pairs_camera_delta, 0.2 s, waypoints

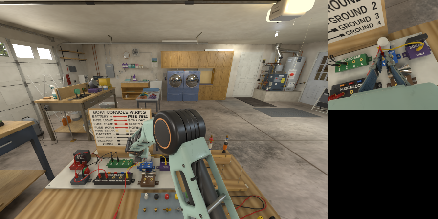R -137 315 782, 2 53 85, 100 0 -3, 11. Base. Camera 681, 0 -94 -34

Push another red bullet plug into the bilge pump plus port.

position x=+1 y=+3 z=+1 grip=-11
